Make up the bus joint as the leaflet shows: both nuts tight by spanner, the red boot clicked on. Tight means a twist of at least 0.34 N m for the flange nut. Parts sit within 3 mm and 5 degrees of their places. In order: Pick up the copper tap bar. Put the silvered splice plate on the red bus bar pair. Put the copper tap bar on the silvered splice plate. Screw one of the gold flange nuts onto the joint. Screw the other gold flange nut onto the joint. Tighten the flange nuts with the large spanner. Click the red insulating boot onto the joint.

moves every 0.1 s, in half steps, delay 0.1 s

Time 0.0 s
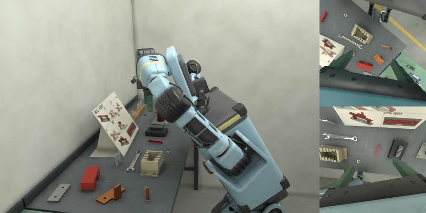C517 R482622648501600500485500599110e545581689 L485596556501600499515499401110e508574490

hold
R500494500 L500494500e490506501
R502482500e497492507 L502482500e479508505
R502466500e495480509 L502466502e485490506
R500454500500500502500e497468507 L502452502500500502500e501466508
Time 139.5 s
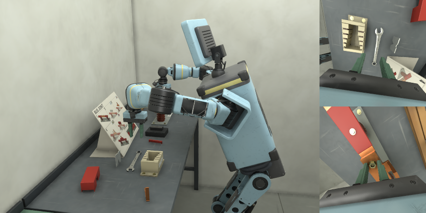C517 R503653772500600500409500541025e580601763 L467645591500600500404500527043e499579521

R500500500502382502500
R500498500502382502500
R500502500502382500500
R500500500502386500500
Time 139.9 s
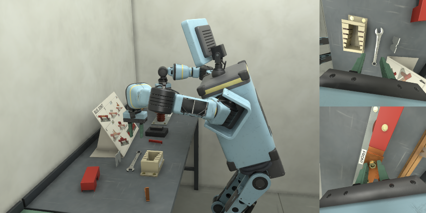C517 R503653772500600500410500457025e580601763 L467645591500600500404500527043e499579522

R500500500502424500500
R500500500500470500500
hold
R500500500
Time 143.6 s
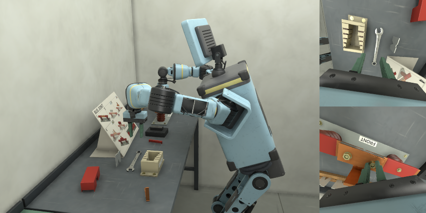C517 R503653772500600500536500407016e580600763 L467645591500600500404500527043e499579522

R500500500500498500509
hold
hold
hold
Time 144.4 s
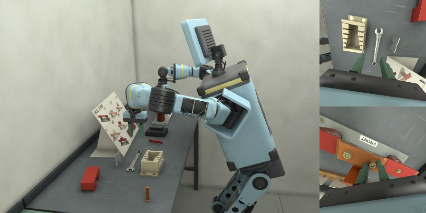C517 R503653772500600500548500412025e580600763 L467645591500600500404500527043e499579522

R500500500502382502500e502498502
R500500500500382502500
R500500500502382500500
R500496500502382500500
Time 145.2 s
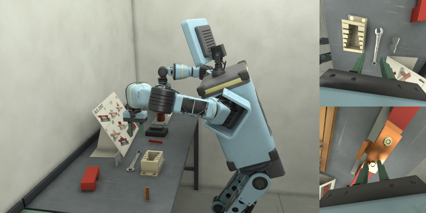C517 R503652772500600501580500560025e580600763 L466644591500600500404500527043e499578522

R500498500502382502500e502498502
R500498500502382500500
R500498500502380500500
R498496500502380502500
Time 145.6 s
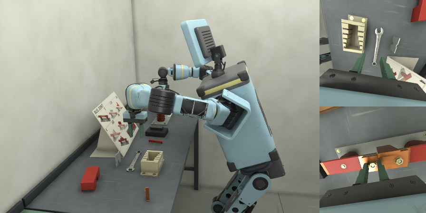C517 R503654772500600500506500600025e580601763 L467645591500600500404500527043e499580521

R500502500502382500500e502500500
R500502500502382500500
R500500500502382500500
R500500500502382500500e504500499
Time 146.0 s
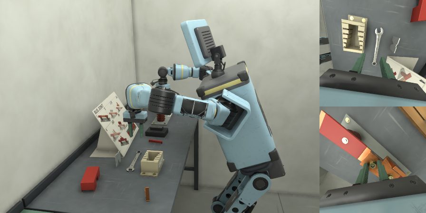C517 R503653772500600500427500568025e580601763 L467645591500600500404500527043e499580521

R500500500502380502500
R500500500500380502500
R502502500502382500500e500498500
R500500500502382500500
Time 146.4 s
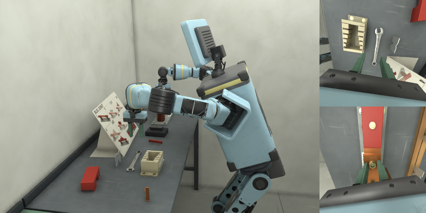C517 R503653772500600500401500488025e580602764 L467645591500600500404500527043e499580521

R498498500502386500500
R500500500500426500500
R500500500500470500500
hold
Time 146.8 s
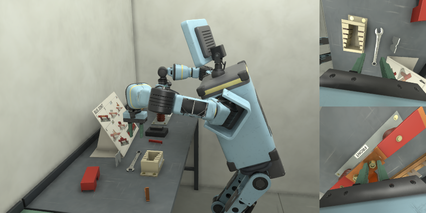C517 R503653772500600500435500424025e579602763 L467645591500600500404500527043e499579521

hold
R500500500500502500497
hold
R500500500500500500497
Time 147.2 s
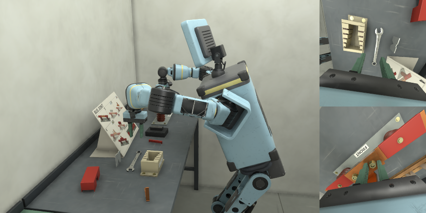C517 R503653772500600500437500422023e579602763 L467645591500600500404500527043e499579521

hold
R500500500500500500497
hold
R500500500500500500497
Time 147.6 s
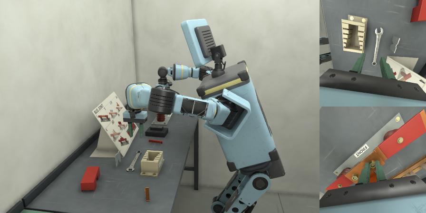C517 R503653772500600500437500422017e579602763 L467645591500600500404500527043e499579521

hold
R500500500500506500500
R500500500500542500496e502494500
R500500500498584500509
R500500500498608500500
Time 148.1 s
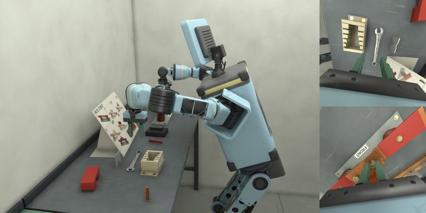C517 R503653772500600500428500430016e580602763 L467645591500600500404500527043e499579521

R500500500498614500500
R500500500498614500500e498494500
R500500498498614498500
R500500498498614498500
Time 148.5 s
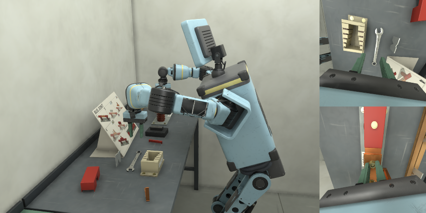C517 R503653772500600500400500504016e580601763 L467645591500600500404500527043e499579521

R500500498498614500500
R500500500498614500500
R500500500498614498500e500496500
R500500500498614498500
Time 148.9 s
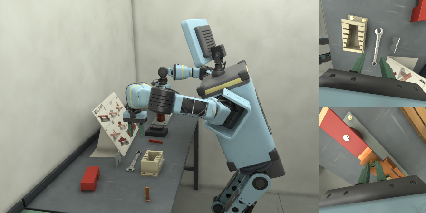C517 R503653772500600500437500577017e580602764 L467645591500600500404500527043e499579522

R498500500498614500500
R498500500498614500500e502498500
R498500500498614500500
R498500500498614500500
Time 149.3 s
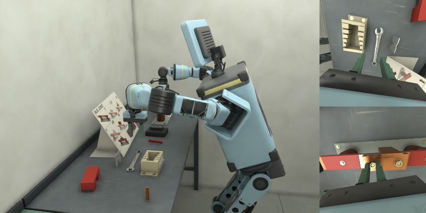C517 R503653772500600500515500599017e580601763 L467645591500600500404500527043e499580521

R498500500498614500500e502498500
R498500500498614500500
R498500500498614500500
R500500500498614500500e500496500
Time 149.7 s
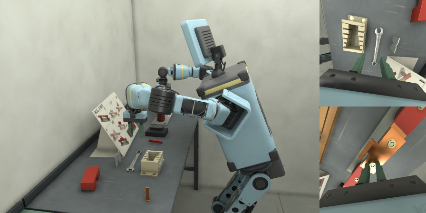C517 R503653772500600500584500555017e580601763 L467645591500600500404500527043e499579521

R500500500498614500500
R500500500498614500500
R500500500498614500500
R500500500498614498500e502498500
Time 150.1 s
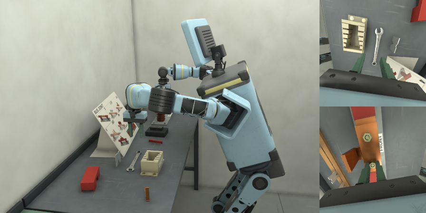C517 R503653772500600500597500474017e580601763 L467645591500600500404500527043e499579522

R500500500498610498500
R500500500498572500500
R500500500500528500500
hold
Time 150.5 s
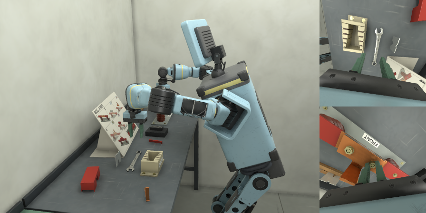C517 R503653772500600500556500417017e580601763 L467645591500600500404500527043e499580521

hold
R500500500500500500511
hold
hold
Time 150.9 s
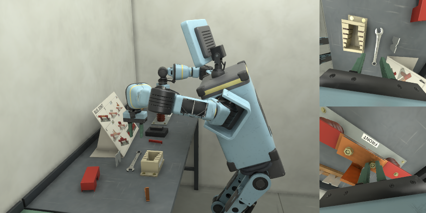C517 R503653772500600500554500416018e580601763 L467645591500600500404500527043e499580521

hold
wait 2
R502478500 L493522497500498500500
R502456498500498500500 L487546492500494500500
R505448491500484500500 L478568487500490500500
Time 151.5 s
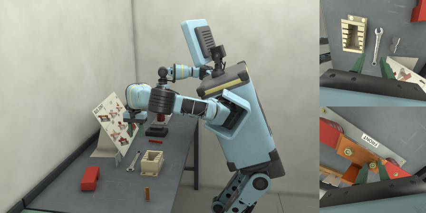C517 R503652772500600500554500416028e580600763 L466646591500600500404500527043e499580521

R510454482500468500503e510482501 L474576486500488500500
R518456473500450500500 L474576486500490500500
R527454462502438500515 L476568489500494502500e490528503
R531464453502432500500 L485560494502496502500e493518505
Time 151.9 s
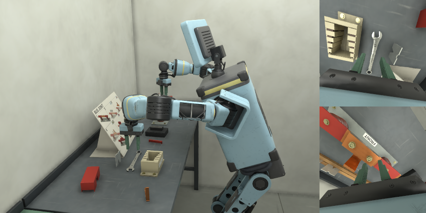C517 R505642768500600500571500430031e582597763 L461662588501600500402501520043e496588522

R535478448500430500516 L495558497e493520505
R535492450500430498500 L500550498500500500500
R533492453500430500517 L498534500
R533496449500430500500 L500518500
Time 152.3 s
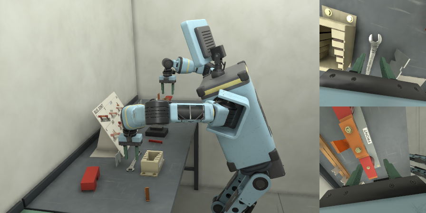C517 R512636758500600500596500474061e587597764 L459674587500600500402500518043e494592523

R537500446500430500514
R536500444500430500500
R538500442500430498500 L500500500
R538500442502430498500e514500502
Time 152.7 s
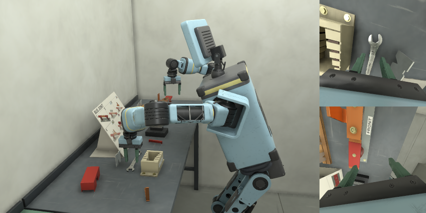C517 R519635746499600500597501526089e593598765 L459676587500600500402500518043e494593523

R538502444502432500500e514498500
R533502449500438500500e512500500
R528502457498448500500e508502499
R522500469500462500500e506500497
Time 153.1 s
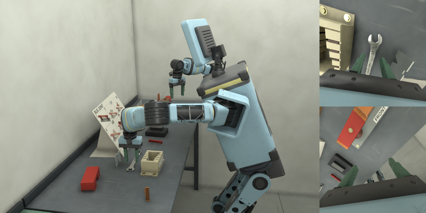C517 R527635734500600501573500569089e596599765 L459676587500600500402500518043e494593524

R515500480500474500500e502498498
R506500489
hold
R500500500500500498500
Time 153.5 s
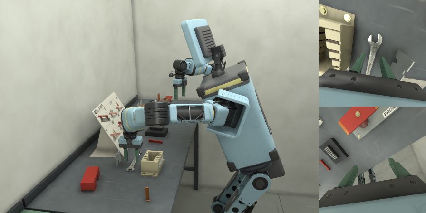C517 R531635729500600500557500582089e597599765 L459676587500600500402500518043e494593524

hold
L500502500500500500487
L502506502
L503512504
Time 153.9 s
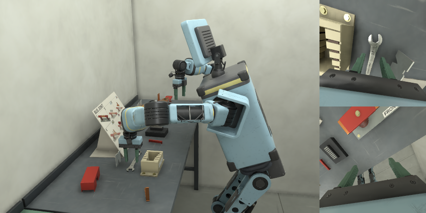C517 R531635729500600500556500583089e596598765 L459676587500600500402500518042e494593524

L502516502
L500518500
L500520500
L500518500
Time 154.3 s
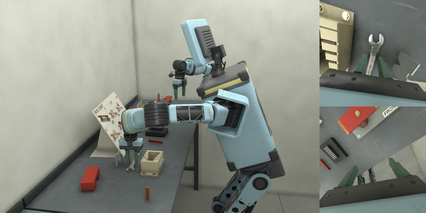C517 R531635729500600500557500582089e596599765 L459679588500600500402500518030e493595524

L500512500
hold
hold
hold
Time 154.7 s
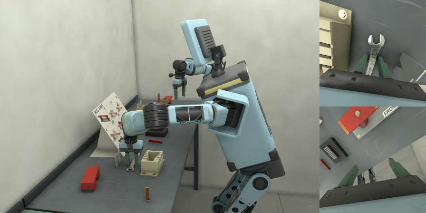C517 R531635729500600500557500582089e596598765 L459682588500600500402500518030e493596525

hold
L500500500500500500470
hold
hold
hold
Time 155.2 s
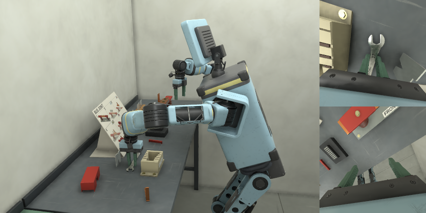C517 R531635729500600500557500582089e596598765 L459682588500600500402500518019e493596525

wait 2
L500478500
L499456504500502500500
L496438515500516500500
L496432525500530500500
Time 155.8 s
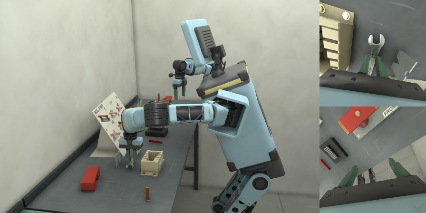C517 R530635729500600500557500582089e596598765 L459676588500600500402500520019e493594524

L492420540500544500500
L489412550500552500500
L486412557500556500500
R500500500 L486416559500558500500e489464552
